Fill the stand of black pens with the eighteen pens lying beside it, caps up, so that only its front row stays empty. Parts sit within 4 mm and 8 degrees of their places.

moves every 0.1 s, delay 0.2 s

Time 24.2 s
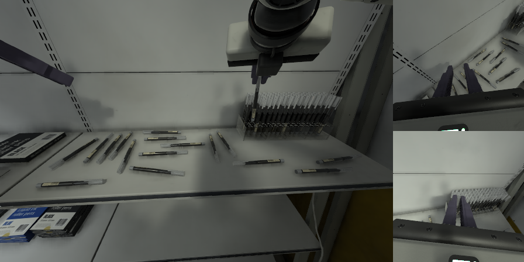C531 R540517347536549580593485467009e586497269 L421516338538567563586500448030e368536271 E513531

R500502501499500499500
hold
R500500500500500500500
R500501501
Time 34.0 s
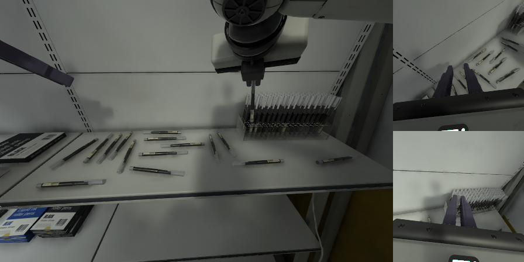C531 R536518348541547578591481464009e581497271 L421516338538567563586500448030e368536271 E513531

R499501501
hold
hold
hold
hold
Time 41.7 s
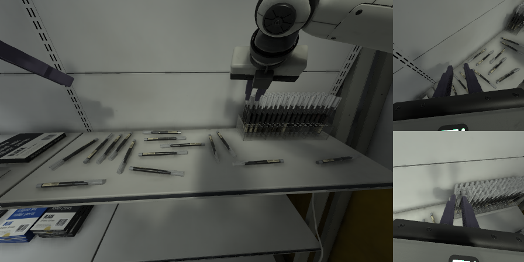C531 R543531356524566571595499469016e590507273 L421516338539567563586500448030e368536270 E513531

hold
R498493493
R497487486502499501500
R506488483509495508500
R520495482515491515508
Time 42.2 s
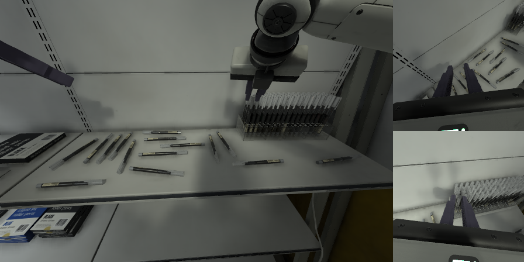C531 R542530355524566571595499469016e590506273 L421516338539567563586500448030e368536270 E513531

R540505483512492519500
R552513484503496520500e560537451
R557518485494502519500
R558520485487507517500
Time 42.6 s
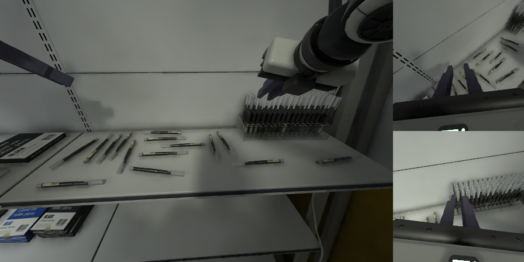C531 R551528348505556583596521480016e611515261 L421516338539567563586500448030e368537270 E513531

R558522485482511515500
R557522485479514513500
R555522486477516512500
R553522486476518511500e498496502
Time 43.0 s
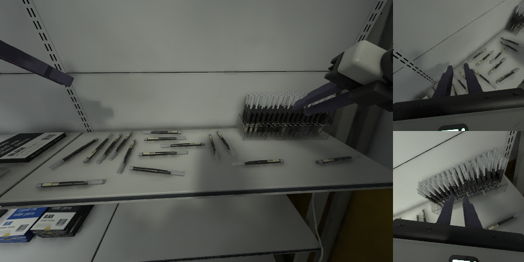C531 R576536341496568573585541466024e626526245 L421516338539567563586500448030e368536271 E513531

R551523486475520510500e495493507
R549523486475522510500e492493513
R545523486474524510500
R540523487474524509500
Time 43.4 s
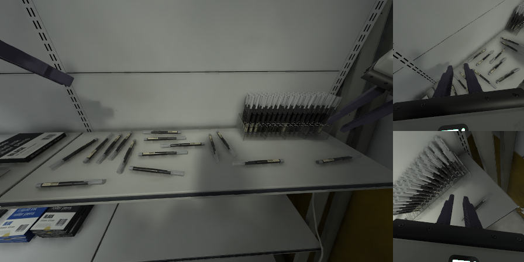C531 R600546335497589545564537432024e626525244 L421516338539567563586500448030e368536271 E513531

R529521489477522507500
R519519492481519505500e482494524
R510513495487513502500e485492518
R503506498493507501500e490494511
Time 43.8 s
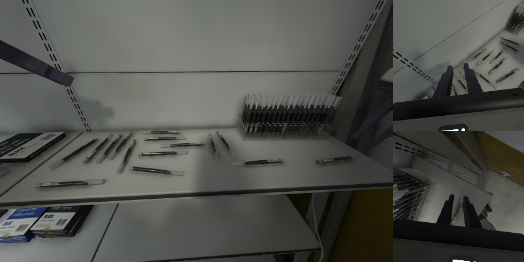C531 R617556329492599511531513406024e619523254 L421516338538567563586500448030e368536271 E513531

R501503499497504500500
hold
R500500500500500499500
hold
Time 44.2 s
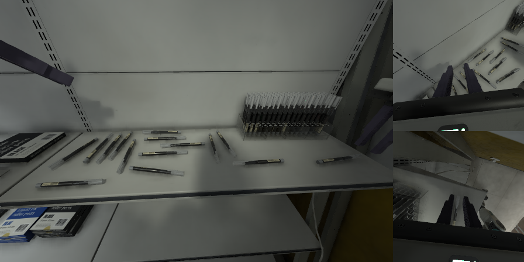C531 R619559327489599498518500402024e615521260 L421516338539567563586500448030e368536271 E513531

hold
hold
R501507501
R502514501
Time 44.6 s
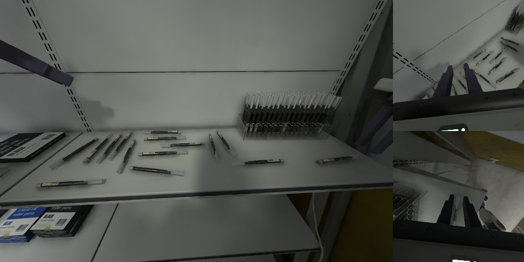C531 R619559327490599498518500402024e615521260 L421516338539567563586500448030e368536271 E513531

R501517501
R500515500
R500510500
R500506500
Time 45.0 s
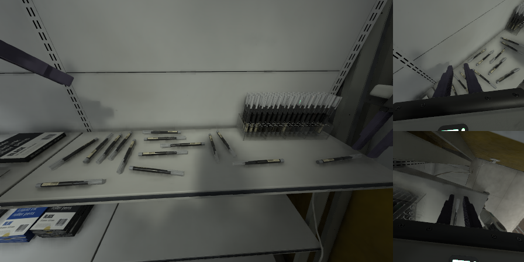C531 R620564328490599498518500402024e616523259 L421516338539567563586500448030e368536271 E513531

R500503500
hold
R500501500500500500476
hold
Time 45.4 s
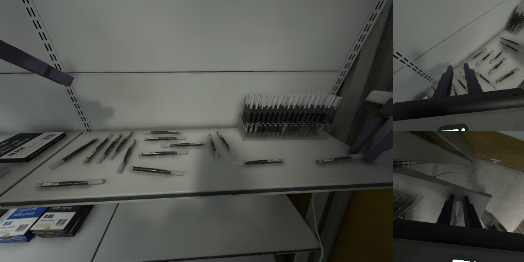C531 R620567328490599498518500402024e617525258 L421516338539567563586500448030e368536271 E513531

hold
hold
hold
hold
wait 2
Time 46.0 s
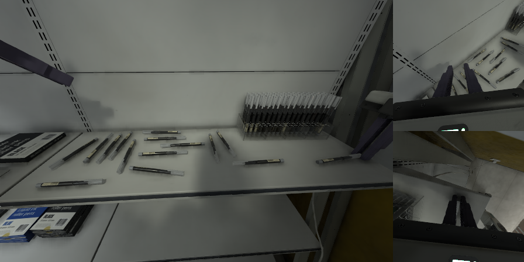C531 R620567328490599498518500402010e617525259 L421516338539567563586500448030e368536271 E513531

R500492501502499500500
R500481502506497500500
R499469505518491497500
R497461509529486493500
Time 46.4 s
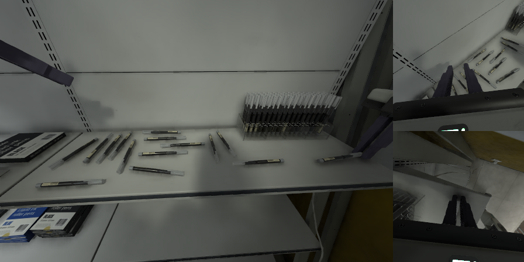C531 R620565328490600501519502402010e617524258 L421516338539567563586500448030e368536271 E513531

R494452510533485489500e524500453
R490446512532485486500e516498462
R486445514530485481500e510498472
R483447515527486476500e506498481
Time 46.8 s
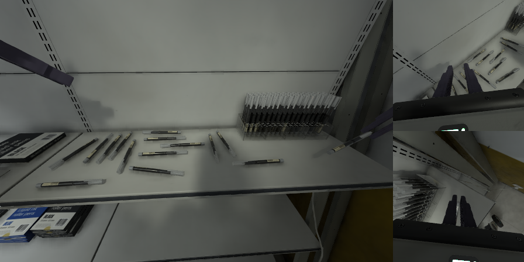C531 R618546332499591540540537416010e626524243 L421516338539567563586500448030e368536271 E513531

R480453516524485471500e503497488
R479461517521484467500
R480472519517482464500
R481482520513481463500
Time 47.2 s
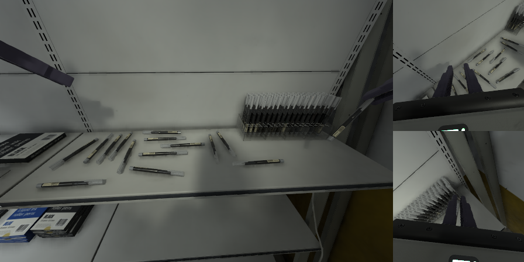C531 R610524339517565574574542447010e629522234 L421516338539567563586500448030e368536271 E513531

R484492519508481466500
R488499517505483471500
R493503513502488480500
R497504509501493488500
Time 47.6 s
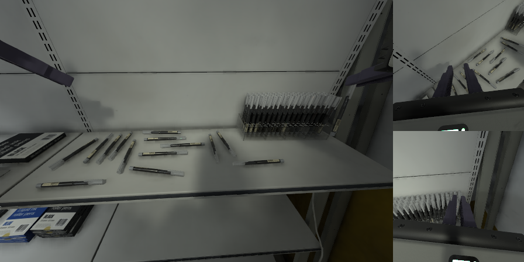C531 R602518347522540589597502476010e629524234 L421516338539567563586500448030e368536271 E513531

R499502504500496495500
R500501501500499499500
hold
hold
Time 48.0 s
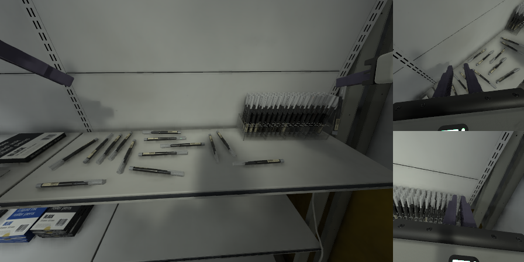C531 R601519350518535592598486486010e630526233 L421516338539567563586500448030e368536271 E513531

R496497500507499496500
R493493499513498492500
R492494498516498491500e505510488
R492495498516497491500
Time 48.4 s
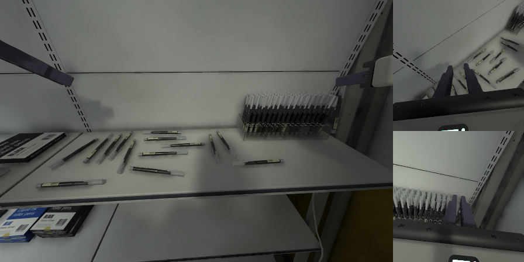C531 R600518350519528594597483485010e630527233 L421516338539567563586500448030e368536271 E513531

R491497499516497491500
R492499500515497492500
R496502508510498495500
R500504515
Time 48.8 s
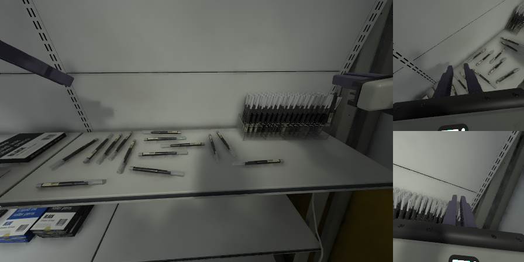C531 R596516350518502598595474484010e632532228 L421516338539567563586500448030e368536271 E513531

R501505512
R501505504
R499504500
R498502499
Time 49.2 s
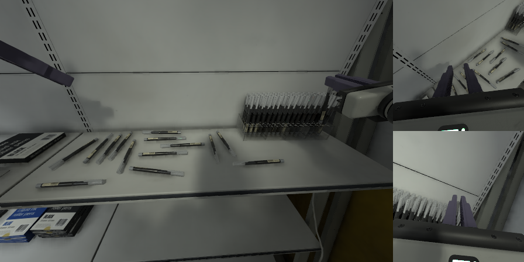C531 R596518354516496599595472483010e632535230 L421516338539567563586500448030e368536270 E513531

R500500500499500503500
R504499501498500506500
R513500504496500511500
R520502506495499515500
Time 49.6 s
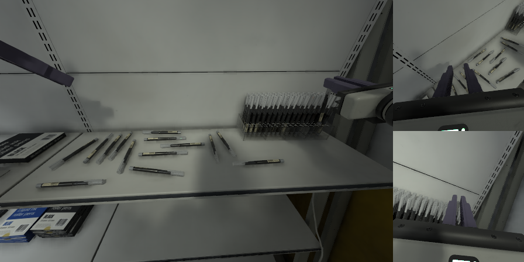C531 R596519354517497599595475483010e632535231 L421516338539567563586500448030e368536271 E513531

R521505506496499516500
R518508504497500514500
R510513501
R503515500499500502500
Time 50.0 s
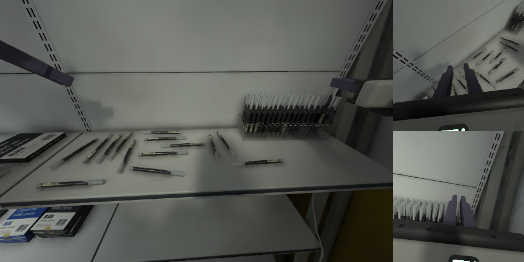C531 R604520356515507599599495485010e632535229 L421516338539567563586500448030e368536271 E513531

R499514500
R499511500
hold
hold
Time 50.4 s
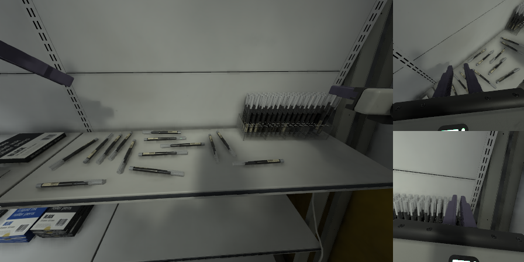C531 R605526356515509598599499485010e633537227 L421516338539567563586500448030e368536271 E513531

R500500500
hold
R500500500500500500510
R500500500500500500507
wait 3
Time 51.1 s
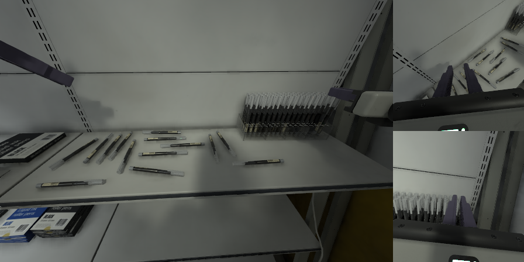C531 R605527356515509598599499485010e633537227 L421516338539567563586500448030e368536271 E513531

hold
hold
hold
R498499489
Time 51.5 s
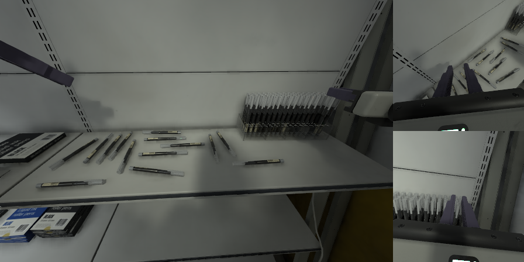C531 R605527356515509598599499485017e633537227 L421516338539567563586500448030e368536271 E513531

R495497478499499499500
R483499472493492496500
R468504470485483492507
R454508473481477487500e500488488
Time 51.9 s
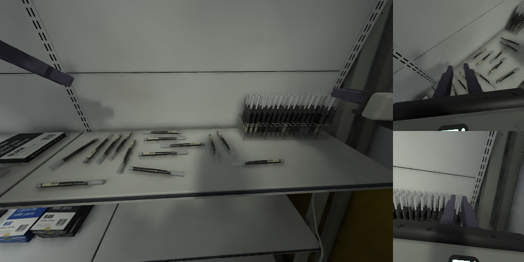C531 R603526350513511599599497487017e634537223 L421516338539567563586500448030e368536271 E513531

R444511478480474485500e498484505
R440515481480473484500e496481518
R439517482480472482500
R441517483481473481500
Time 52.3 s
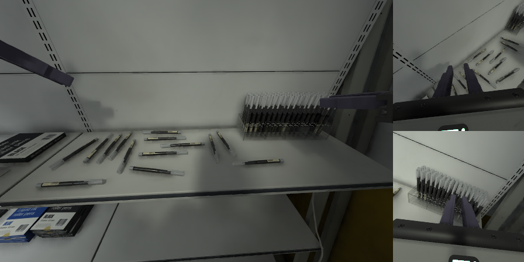C531 R583530339485538591595479524024e634533219 L421516338539567563586500448030e368536271 E513531

R442518484481474481500
R443519484481475480500
R445520484482476479500e468469551
R448520484482476478500e459468551
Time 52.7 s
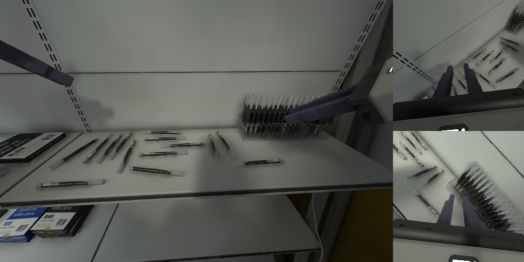C531 R557538331468568566568469566024e629523235 L421516338538567563586500448030e368536271 E513531

R451522484482477477500e450471552
R455523485481477477500e442476550
R460525487481478476500
R469525489482480477500
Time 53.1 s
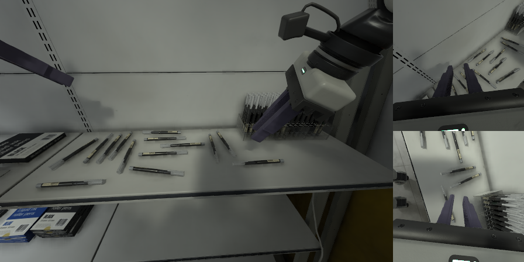C531 R535547324478592533529474592024e611509258 L421516338538567563586500448030e368536271 E513531

R479523491484483479500
R490517494489489485500
R497511497494494491500
R500506499498497496500
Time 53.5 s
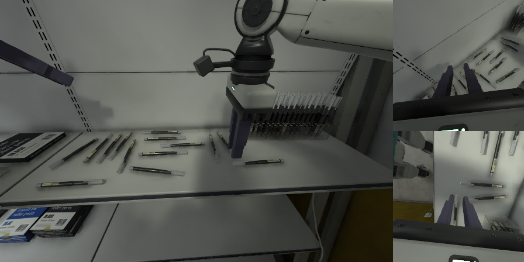C531 R523557320505600504496497600024e583504275 L421516338538567563586500448030e368536271 E513531

R500502500
hold
hold
R500507500
R499515500
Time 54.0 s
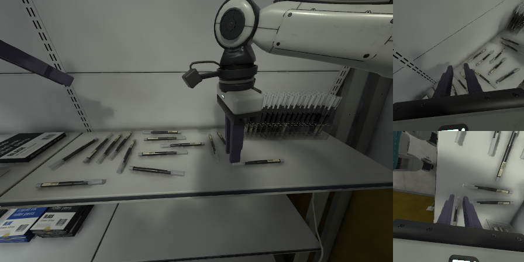C531 R523559319510599501492500600024e577505278 L421516338539567563586500448030e368536271 E513531

R500517500e503504501
R500514500
R500509500
R500506500
